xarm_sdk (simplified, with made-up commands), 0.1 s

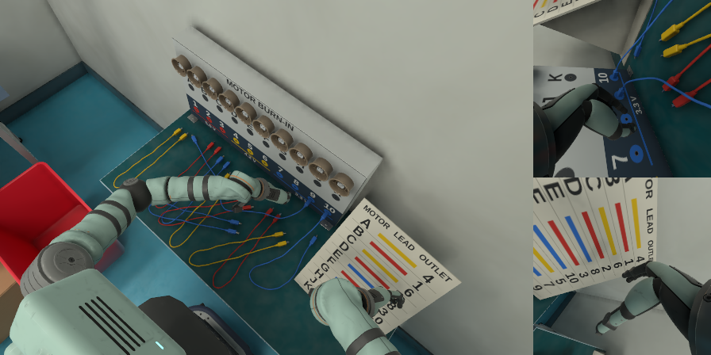R 460 -297 285, -10 -56 -82, 98 -18 0, 81, tips 13 -10 103, 18 89 104, 3 90 105. L 615 101 87, 54 20 -82, -36 93 0, 12, tips 13 -22 104, 13 -56 106, 6 -36 62. Base. Camera 225 -132 1075, 36 27 -89, 66 -75 4
right.set_servo_cartesian([459.7, -297.5, 284.6, 179.9, 34.8, 79.4])
right.set_gripper_position(850)
right.move_thumb(12.6, -10.4, 103.3)
right.move_index(17.8, 89.0, 104.3)
right.move_middle(3.4, 89.6, 105.3)
left.set_servo_cartesian([615.1, 101.1, 87.0, -179.9, 35.1, -159.0])
left.set_gripper_position(123)
left.move_thumb(13.2, -22.0, 104.1)
left.move_index(13.2, -56.3, 105.8)
left.move_middle(5.6, -36.2, 62.4)
base.move(0.0, 0.0, 0.0)

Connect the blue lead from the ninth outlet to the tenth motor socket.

right.set_servo_cartesian([459.7, -297.5, 284.6, 179.8, 34.9, 79.4])
right.move_thumb(12.6, -10.3, 103.3)
left.set_servo_cartesian([612.2, 154.3, 82.8, -180.4, 34.8, -153.3])
left.set_gripper_position(129)
left.move_thumb(13.3, -21.9, 104.1)
left.move_index(13.1, -56.2, 105.3)
left.move_middle(5.6, -36.2, 62.6)
